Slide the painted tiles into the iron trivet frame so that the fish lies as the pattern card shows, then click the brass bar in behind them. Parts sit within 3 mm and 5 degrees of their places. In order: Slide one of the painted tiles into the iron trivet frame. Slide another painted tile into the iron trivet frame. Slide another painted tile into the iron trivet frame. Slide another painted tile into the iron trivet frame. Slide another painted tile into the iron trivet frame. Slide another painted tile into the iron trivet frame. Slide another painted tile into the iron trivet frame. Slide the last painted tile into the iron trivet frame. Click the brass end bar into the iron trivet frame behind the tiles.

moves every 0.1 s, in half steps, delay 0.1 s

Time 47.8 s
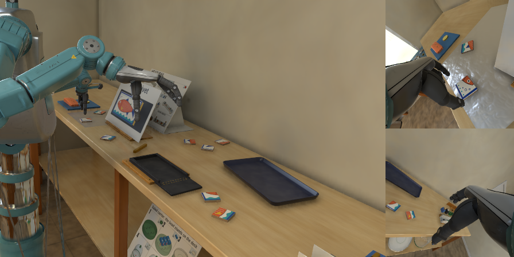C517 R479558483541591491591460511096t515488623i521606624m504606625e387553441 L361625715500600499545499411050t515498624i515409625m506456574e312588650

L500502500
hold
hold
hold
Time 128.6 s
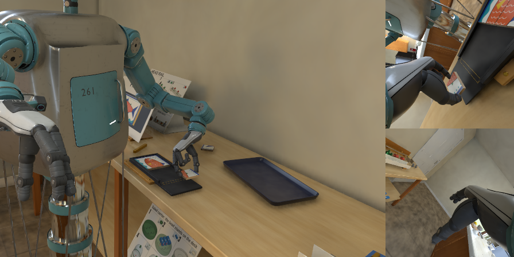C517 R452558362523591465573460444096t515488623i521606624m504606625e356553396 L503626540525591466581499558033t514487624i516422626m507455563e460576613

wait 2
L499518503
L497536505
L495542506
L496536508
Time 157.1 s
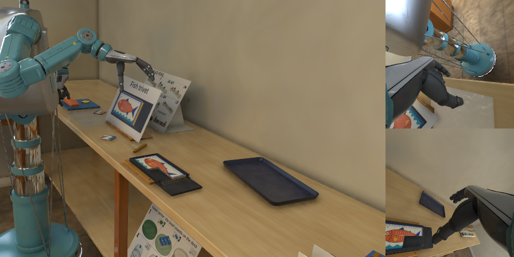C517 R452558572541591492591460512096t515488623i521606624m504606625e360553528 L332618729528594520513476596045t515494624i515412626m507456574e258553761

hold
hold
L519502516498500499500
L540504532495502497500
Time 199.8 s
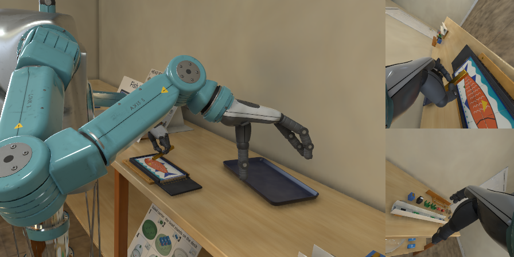C517 R540558402541591491591460511096t515488623i521606624m504606625e447553359 L481622564526596508432513572002t519466607i520442608m507455563e384576592

L552506414494516535500
L542510429496512525500
L527518455497508514500
L513522478499506506500
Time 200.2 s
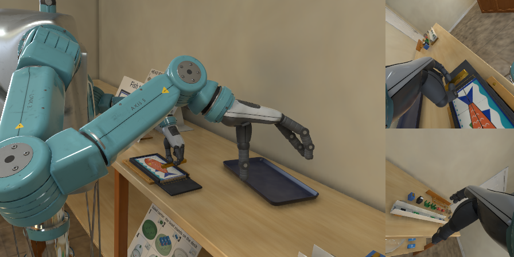C517 R540558402541591491591460511096t515488623i521606624m504606625e447553359 L491624547505600501439502579002t519466607i520442608m507455563e409580584

L504516491
L502506496500500500500
hold
L500500500
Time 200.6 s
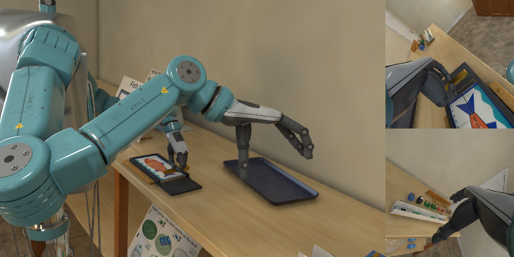C517 R540558402541591491591460511096t515488623i521606624m504606625e447553359 L493627543500600501442499581002t519466607i520442608m507455563e413581581

hold
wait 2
L499508502
L498518504
L500524504
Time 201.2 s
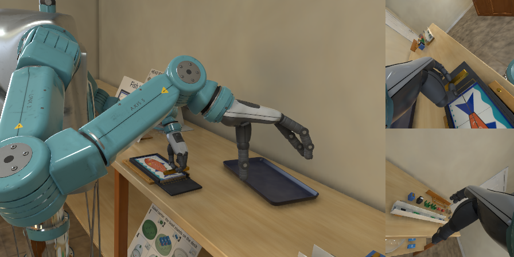C517 R540558402541591491591460511096t515488623i521606624m504606625e447553359 L493628543500600501442499581002t519466607i520442608m507455563e413581581

L500524504500502500500
L499522502
L499518502
L499514502
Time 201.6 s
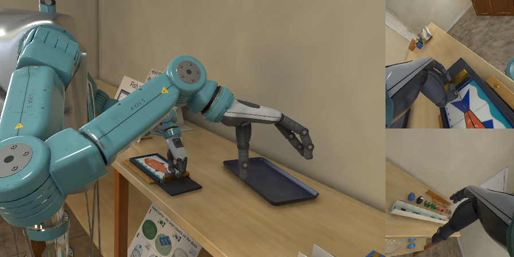C517 R540558402541591491591460511096t515488623i521606624m504606625e447553359 L493633543500600501442499582002t519466607i520442608m507455563e412582580

L499508502
L498506504
L498506504
L499506502
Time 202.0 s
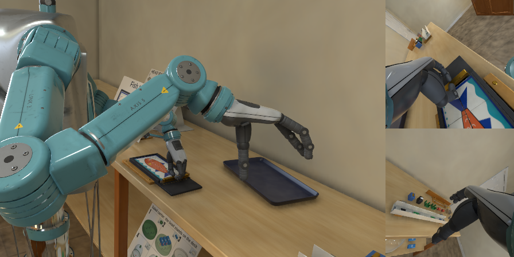C517 R540558402541591491591460511096t515488623i521606624m504606625e447553359 L493636544500600501442499582002t519466607i520442608m507455563e412582579

L500504500
L500504500
L500504500
hold
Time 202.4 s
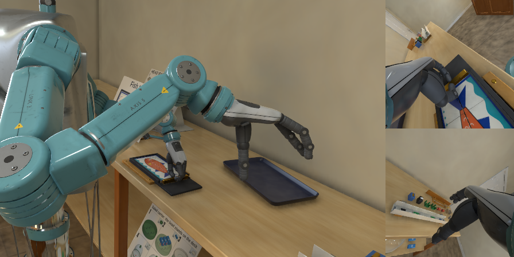C517 R540558402541591491591460511096t515488623i521606624m504606625e447553359 L493637544500600501442499582002t519466607i520442608m507455563e412582579

hold
L498498499
L498494499
L498492499
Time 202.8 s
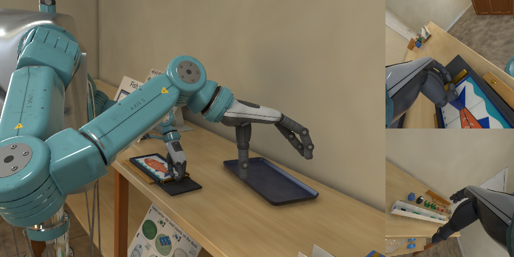C517 R540558402541591491591460511096t515488623i521606624m504606625e447553359 L492637544499600501442499582002t519466607i520442608m507455563e412582579

L498494499
L498500499
L498504499
L498506499
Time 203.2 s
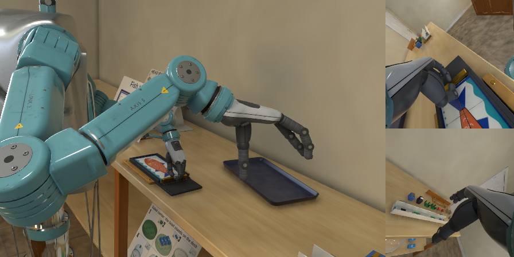C517 R540558402541591491591460511096t515488623i521606624m504606625e447553359 L492636544500600501442499582002t519466607i520442608m507455563e411582579

L500506500
L500504500
hold
hold
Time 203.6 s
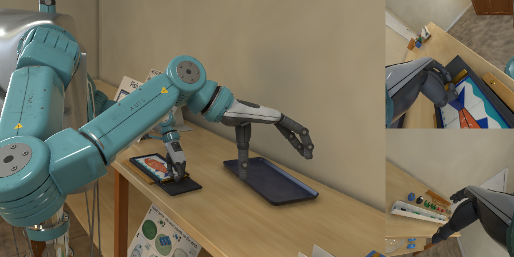C517 R540558402541591491591460511096t515488623i521606624m504606625e447553359 L492637544500600501442499582002t519466607i520442608m507455563e411583579

Lt501490495i501510494m500500501
hold
L500500500t500497498i500504498
Lt500501500i500499500m500500499
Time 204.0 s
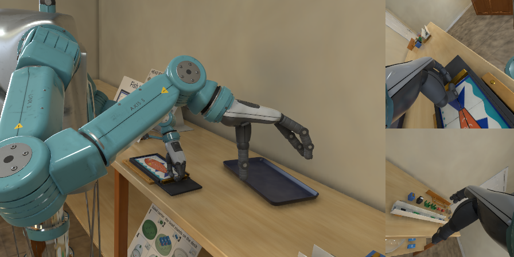C517 R540558402541591491591460511096t515488623i521606624m504606625e447553359 L492637544500600501442499582002t519466607i519442608m507455563e411583579

Lt500502500m500500499
Lt500502500i500497500
Lt500503500i500497500
Lt500503500i500497500
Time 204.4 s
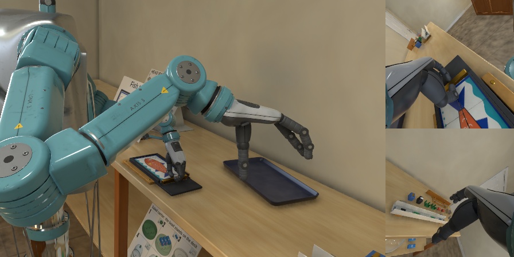C517 R540558402541591491591460511096t515488623i521606624m504606625e447553359 L492637544500600501442499582005t519468606i519440608m507455562e411583579

Lt500501500i500497500m500501504
Lt499497500i500503500m499501512
Lt499495500i500505500
Lt499495500
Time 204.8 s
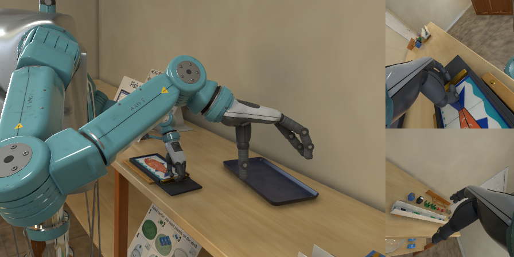C517 R540558402541591491591460511096t515488623i521606624m504606625e447553359 L492637544500600501442499582007t519469607i519438608m507457567e411583579

Li500505500
Lt500498498i500504497
Lt501491494i502510493m500500497
Lt502483489i503516488
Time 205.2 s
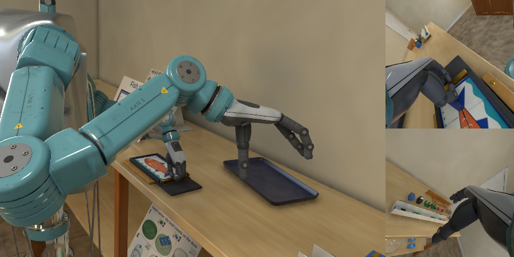C517 R540558402541591491591460511096t515488623i521606624m504606625e447553359 L492637544500600501442499582002t518466607i519443608m506456574e411583579

Lt502482489i503517488m500500497
Lt502481489i503519488m500500497
Lm500500497
L500502500m500500497
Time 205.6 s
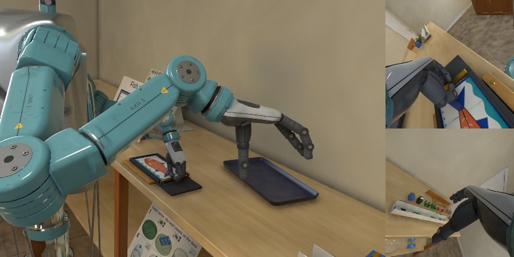C517 R540558402541591491591460511096t515488623i521606624m504606625e447553359 L492637544500600501442499582002t518466606i519443608m506456570e411583579

L500506500t502480488i504519487m500500497
hold
L500510500m500500497
L500514500
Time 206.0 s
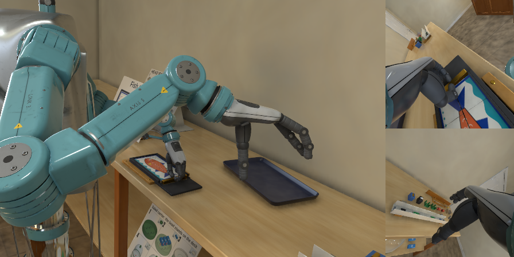C517 R540558402541591491591460511096t515488623i521606624m504606625e447553359 L492637544500600501442499582002t518466607i518443609m506456567e411583579

L498518499m500500497
L497522501
L497524501
L499526502m500499499
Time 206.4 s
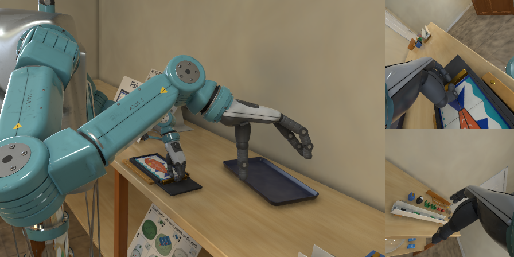C517 R539558402541591491591460511096t515488623i521606624m504606625e447553359 L492637544500600501442500582002t518466606i519443608m506456564e411583579

hold
hold
L500518500
L500512500
L500504500
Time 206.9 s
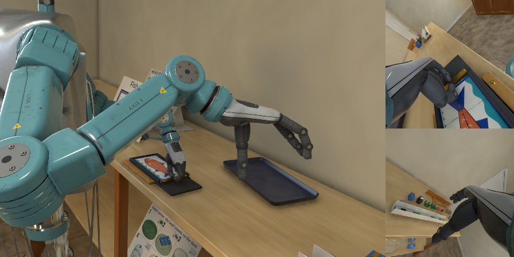C517 R539558402541591491591460511096t515488623i521606624m504606625e447553359 L492637544500600501442500582002t518466606i519443608m506455563e412583579

L500500500
L500496500
L500496500
L500496500
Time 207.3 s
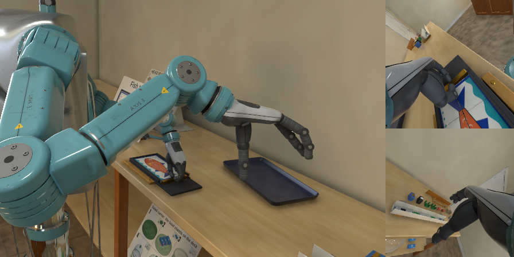C517 R540558402541591491591460511096t515488623i521606624m504606625e447553359 L492637544499600501442499582002t518466607i518443609m506455563e412583579

hold
L500496500
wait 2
L500498500
L500500500
L500502500
L500504500t501485491i503515490
L500506500t500495497i501506497
Lt500501500i500499500
Lt500501500
Lt500502500i500497500
Lt500503501i500497500
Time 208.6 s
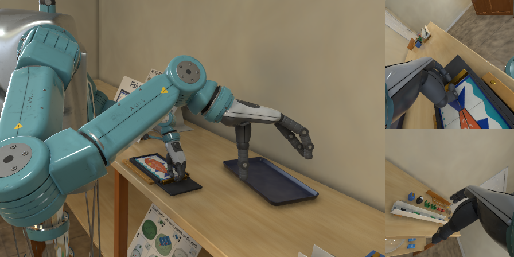C517 R540558402541591491591460511096t515488623i521606624m504606625e447553359 L492637544500600501442499582003t518467607i518442609m506455563e412583579

Lt499507501i499493500m500500502
Lt499508501i499494499m500501506
Lt499507501i499497499m500502507
Lt499505501m500501507
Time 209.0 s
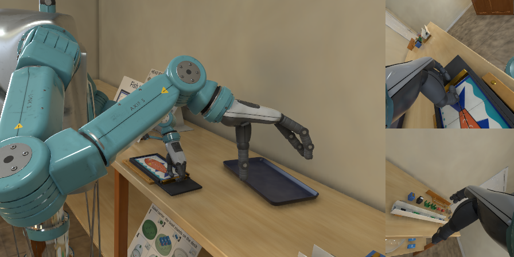C517 R540558402541591491591460511096t515488623i521606624m504606625e447553359 L492637544500600501442499582012t518472606i518435608m506456566e412583579

Lm500500506
L497500501
Lt500501501
L499500502
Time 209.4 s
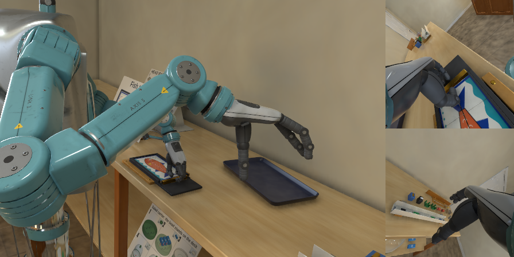C517 R540558402541591491591460511096t515488623i521606624m504606625e447553359 L492637544500600501442499582014t517475607i517435608m506457573e412583579

L500500500t500499500
Lm500500501
Lt500499500
L500496500t500503500i500496500
L500472500t499509500i499490499e499500502
L498442499t498513505i498486502
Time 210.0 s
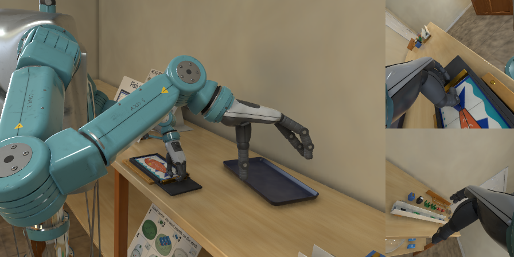C517 R540558402541591491591460511096t515488623i521606624m504606625e447553359 L492637544500600501442499582014t517475607i517434608m506457574e412583579

L487422498499500493500t498514510i498487507
L475412501501500485500t499507506i499491507
L453418499500500478500t499503503i499494505
L438426498500500473500t500501500
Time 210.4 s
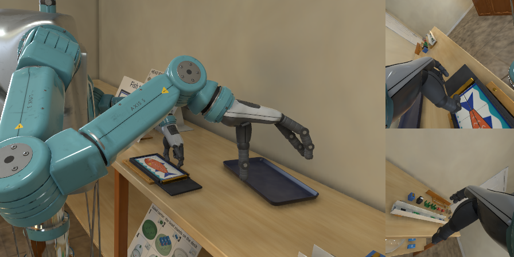C517 R540558402541591491591460511096t515488623i521606624m504606625e447553359 L489619544508600501442503582037t515490615i515418615m506457574e407581584

L436440497499500475500t500501501i500499501
L445452497499500479500
L459464497500500487500
L471474499499502493500
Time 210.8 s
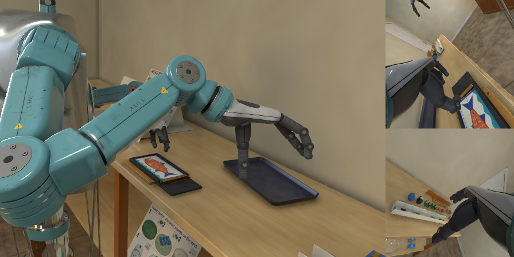C517 R540558402541591491591460511096t515488623i521606624m504606625e447553359 L477607543525597501443513581039t515490616i515416616m506457574e391578590

L487488500
L496496500501500498500
hold
L500500500500500500500
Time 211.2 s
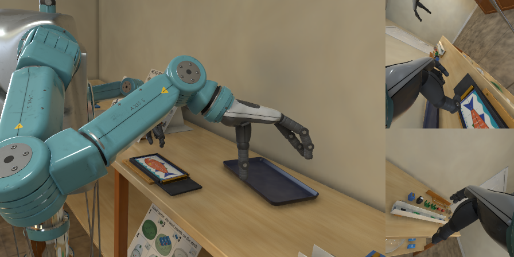C517 R540558402541591491591460511096t515488623i521606624m504606625e447553359 L474605543527596501444515582039t515490616i515416616m506457574e386576592

hold
hold
hold
hold
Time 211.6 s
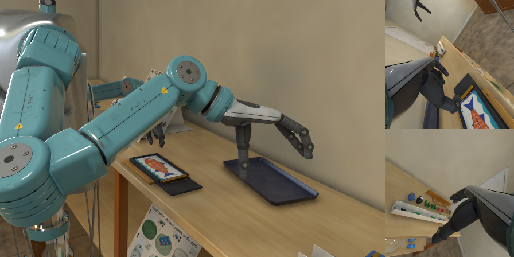C517 R540558402541591491591460511096t515488623i521606624m504606625e447553359 L474605543527596501444515582039t515490616i515416616m506457574e386576592

hold
hold
hold
hold
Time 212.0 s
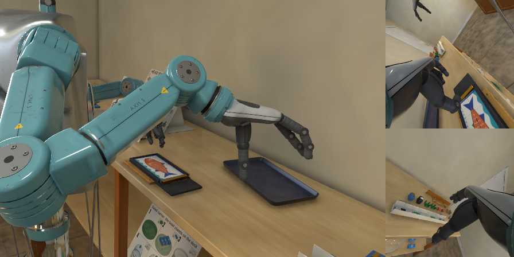C517 R540558402541591491591460511096t515488623i521606624m504606625e447553359 L474605543527596501444515582039t515490616i515416616m506457574e386576592

done
